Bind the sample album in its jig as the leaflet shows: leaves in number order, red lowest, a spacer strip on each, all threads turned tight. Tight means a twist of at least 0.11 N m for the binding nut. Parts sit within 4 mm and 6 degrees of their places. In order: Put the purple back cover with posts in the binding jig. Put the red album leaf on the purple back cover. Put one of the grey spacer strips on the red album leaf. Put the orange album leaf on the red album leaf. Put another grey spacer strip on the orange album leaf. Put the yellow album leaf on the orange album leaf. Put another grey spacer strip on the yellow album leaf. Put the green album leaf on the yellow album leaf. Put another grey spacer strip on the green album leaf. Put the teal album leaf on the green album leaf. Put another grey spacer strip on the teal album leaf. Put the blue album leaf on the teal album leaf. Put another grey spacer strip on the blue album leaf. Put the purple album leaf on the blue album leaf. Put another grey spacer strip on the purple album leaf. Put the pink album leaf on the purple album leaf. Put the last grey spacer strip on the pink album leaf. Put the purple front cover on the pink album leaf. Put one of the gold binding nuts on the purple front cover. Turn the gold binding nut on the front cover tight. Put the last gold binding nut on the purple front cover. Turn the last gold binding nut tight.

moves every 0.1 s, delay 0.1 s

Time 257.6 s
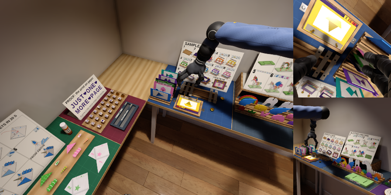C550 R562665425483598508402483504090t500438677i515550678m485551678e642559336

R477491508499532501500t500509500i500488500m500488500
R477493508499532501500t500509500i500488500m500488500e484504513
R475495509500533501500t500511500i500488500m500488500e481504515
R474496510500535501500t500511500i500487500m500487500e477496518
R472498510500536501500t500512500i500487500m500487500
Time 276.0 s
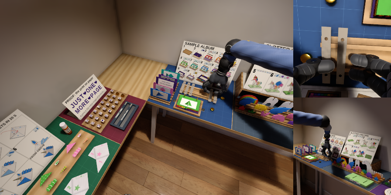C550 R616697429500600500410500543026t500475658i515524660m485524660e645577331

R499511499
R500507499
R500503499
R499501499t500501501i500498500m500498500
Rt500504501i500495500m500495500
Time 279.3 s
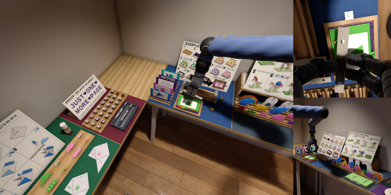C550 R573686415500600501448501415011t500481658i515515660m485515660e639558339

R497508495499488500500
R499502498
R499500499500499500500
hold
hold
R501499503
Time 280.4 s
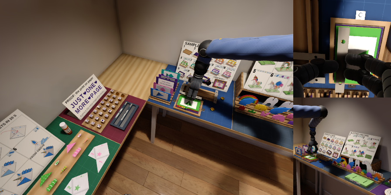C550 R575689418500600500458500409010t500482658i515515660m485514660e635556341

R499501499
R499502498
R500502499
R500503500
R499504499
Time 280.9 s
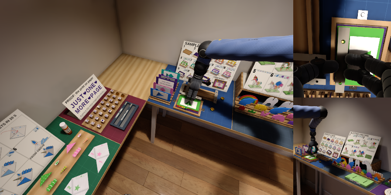C550 R575691418500600500458500409010t500482658i515515660m485514660e635557342

R499505498
hold
hold
R499498499
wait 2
R499502499
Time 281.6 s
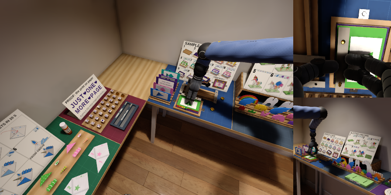C550 R575693418500600500458500409010t500482658i515515660m485514660e635558342

R499506499
R499508499
R499508499
Rt500501500i500499500m500499500
R499500499t500499500i500501500m500501500
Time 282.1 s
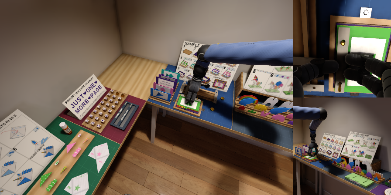C550 R575697418500600500458500409010t500482658i515515660m485514660e634561342

Rt500497500i500503500m500502500
Rt500496500i500504500m500504500
Rt500495500i500505500m500505500
Rt500494500i500509500m500509500
Rt500495500m500508500
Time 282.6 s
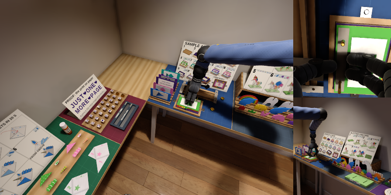C550 R575697418500600500458500409019t500477658i515519660m485519660e634561342

hold
hold
hold
hold
R499498499
R499493499
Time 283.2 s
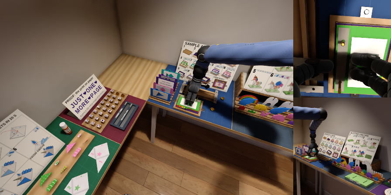C550 R575697418500600500458500409030t500473658i515526660m485526660e634561342

R499487499
R499475499e501485500
R499466499
R499474500
hold
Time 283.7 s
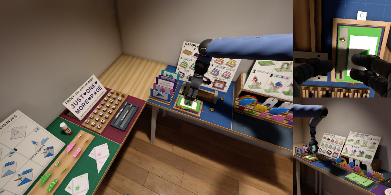C550 R575687418500600500458500409030t500473658i515526660m485526660e636554341

hold
hold
R499498499t500500501
Rt500493508i500507507m500508507
Rt500475517i500527517m500527517
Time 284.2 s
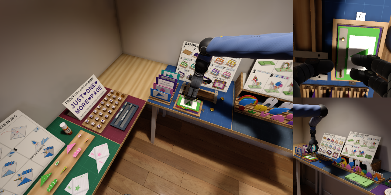C550 R575687418500600500458500409034t500471661i515527662m485527662e636554341

Rt500450519i500550519m500550519
Rt500447509i500554509m500554509
hold
Rt500483497i500517497m500516497
Ri500505499
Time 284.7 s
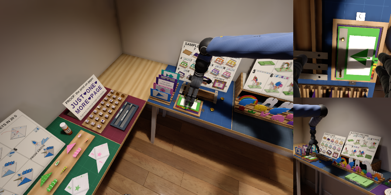C550 R575687418500600500458500409152t500411677i515589678m485589679e636554341

Rt500497499
R499498499500501500500t500504500i500496500m500496500
R499494502499505501500t500512500i500488500m500488500
R499489505498511503500t500512500i500489500m500488500
R499482510497521505500t500510499i500490499m500489499
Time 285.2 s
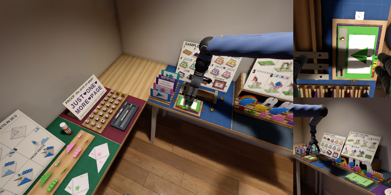C550 R574684419498600499451498413137t500419677i515580679m485579679e636554341

R499476514496529506500t500507499i500490499m500489499
R496474517496533506500t500506500i500489500m500489500
R494475517495534505500t500506500i500488500m500488500
R492478516495534503500t500507500i500488500m500487500e492500507
R491480516496533502500t500508500i500488500m500488500e488490509
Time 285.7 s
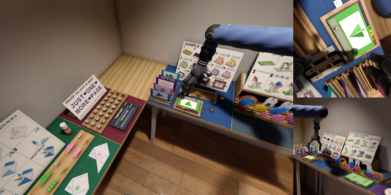C550 R573672428486599495410485458109t500430677i515563678m485561678e636555341

R489481517496533501500t500508500i500488500m500488500e487492509
R488483517496534500500t500508500i500488500m500488500e487497510
R487488516496535498500t500509500i500488500m500488500e484495511
R486485518497535498500t500510500i500488500m500488500e481493512
R484490517497535497500t500510500i500488500m500488500e481502513
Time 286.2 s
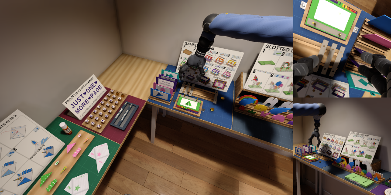C550 R567663438484599498404485523078t500443677i515544678m485543678e629549346

R483491519497536497500t500510500i500488500m500488500e476496515
R482495518498536497500t500512500i500488500m500488500e474497515
R481495519499535496500t500512500i500488500m500488500e473502515
R481497520499536496500t500512500i500488500m500488500e468501517
R481498521499536497500t500512500i500488500m500488500e466502517
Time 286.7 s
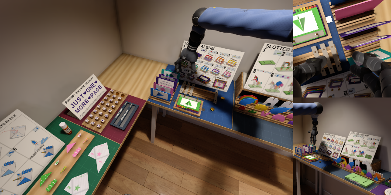C550 R558661450490600502441493580042t500461677i515526678m485524678e615548354

R481500520499535497500t500512500i500488500m500489500e463502517
R482503520499534497500t500512500i500495500m500495500e459502517
R481503523499535497500t500512500i500495500m500496500e455504517
R481504524499536497500t500513500i500497500e447508518
R481504524498535497500t500502499i500496499m500496499e443514518
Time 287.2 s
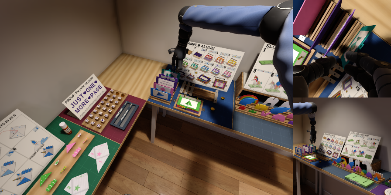C550 R548664463497600502504498600012t500480677i515515678m485514678e593549363

R483505523498532497500t500503500i500498500m500499500e439520516
R487507516499524498500t500502499i500498499m500499499e449523511
R492500510500516499500t500506499i500497499m500497499
R497499503500508499500t500501500i500499500m500501500
Rt500502500i500498500m500499500
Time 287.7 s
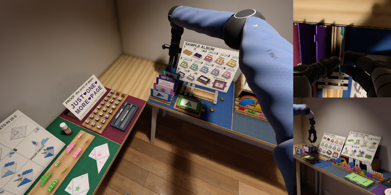C550 R544667471499600499543501590004t500485676i515512677m485511677e573556368

Rt500500501i500502501m500502501
hold
hold
hold
R501504497
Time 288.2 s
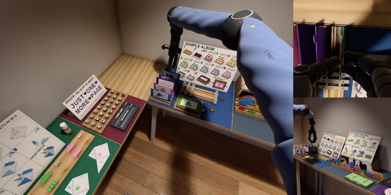C550 R543666471500600500543500590006t500485677i515513678m485513678e573556368

R502509496
R501512497
R500512498
R499512498
R498512497
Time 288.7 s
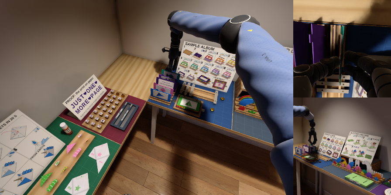C550 R544673471500600499543501590006t500485677i515513678m485513678e572560368

R499509498
R500505498
R499504498
R499504498
R499502498
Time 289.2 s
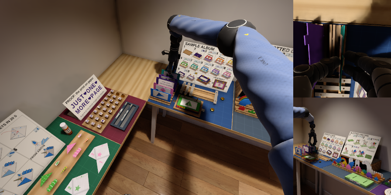C550 R544677471500600500543500591006t500485677i515513678m485513678e571563368

hold
Rt500505500i500496500m500496500
Ri500495500m500495500
Rt500501500i500494500m500495500
Rt500505497i500497498m500497498
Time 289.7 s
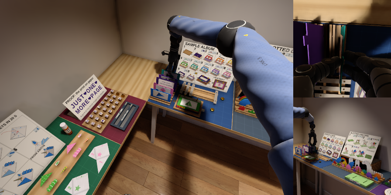C550 R544678471500600500543500591001t500487678i515510679m485510679e572563368

Rt500515493i500490495m500490495
Rt500525488i500484492m500484492
Rt500526486i500482491m500482491
Ri500481491m500481491
hold
Rt500524487
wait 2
R499495498
R499490498
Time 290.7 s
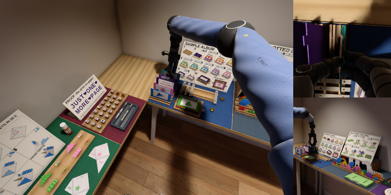C550 R544678470500600499543501591000t500489676i515509678m485509678e572563368

R499480498
R499469498499500501500e491485503
R499455498498500501500e487472501
R500447497498499501500e485462501
R503448495499495500500e495463498
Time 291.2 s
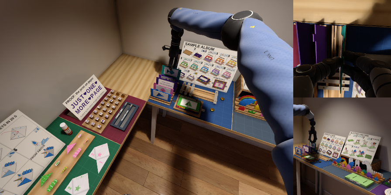C550 R544662470499600498542502591000t500489676i515509678m485509678e573548368

R508454491501490499500e508467496
R516468483503481497500e529472491
R523472479506472496500e544465486
R525481474507468494500
R523485471508467493500
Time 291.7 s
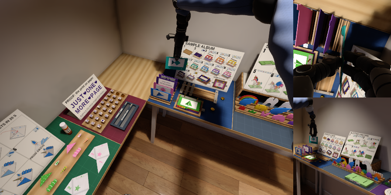C550 R552642463504600505509495599000t500489676i515509678m485509678e595526359

R520489471508468493500e549482477
R518492471509469492500
R517495470510469490500
R517497468511469489500
R515500468511471488500e543500474
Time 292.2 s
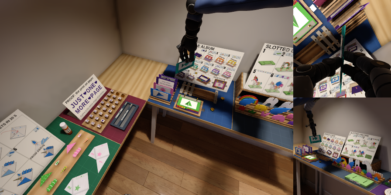C550 R563638448512595528448481583000t500489676i515509678m485509678e620515344

R513502468511473487500e539506477
R512505469512474484500e533506479
R511508468514474482500e532511480
R508512466514474480500e535526481
R507513466514476479500e536538482
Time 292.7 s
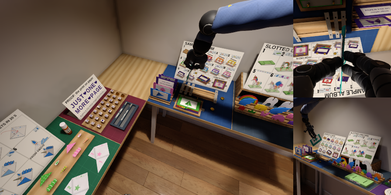C550 R571641432517581557409490541000t500489676i515509678m485509678e640520332

R506515468513478478500e529539486
R505517469513480476500e522538490
R502520469512482473500e511532496
R500524468512483471500e499522505
R498527469510484469500
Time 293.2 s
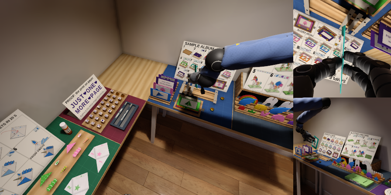C550 R573650416521556580405530504000t500489676i515509678m485509678e647536330

R497528470508486468500e469509529
R495526475506490471500e478527521
R494522481504493474500e491543512
R493522483502495476500e495549507
R490520487501496478500e496549504
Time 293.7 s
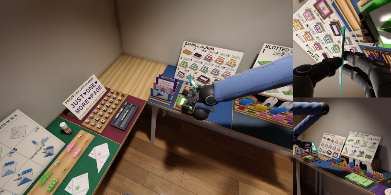C550 R573664402528534590435575491000t500489676i515509678m485509678e643557336

R490520490499497479500e497548500
R489520491498497478500e494546500
R487520492497498477500
R487521492496499477500
R490517494496500481500
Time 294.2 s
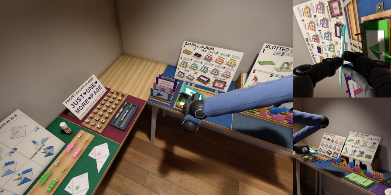C550 R568675397537526589472595484000t500489676i515509678m485509678e642586332

R491512497497500486500
R495506498498500493500
R497501498
hold
hold
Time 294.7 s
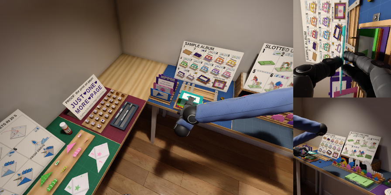C550 R565680396541524588488597479000t500489676i515509678m485509678e641594331

R499498500501500499500
hold
R499500500499500500500
R499503501497499501500
R499506501496499501500
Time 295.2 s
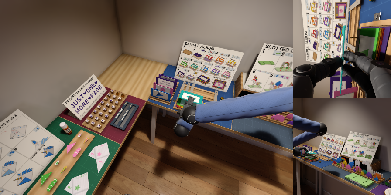C550 R566681397541525588489597478000t500489676i515509678m485509678e641594331

R500506501496499501500
R500506501497500501500
R500505500
R499506499499500500500
R499506499
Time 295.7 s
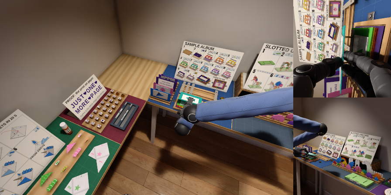C550 R566685397540530587488596473000t500489676i515509678m485509678e641594331

R499505500
R499503500
R500500501
R500499502
R499498501
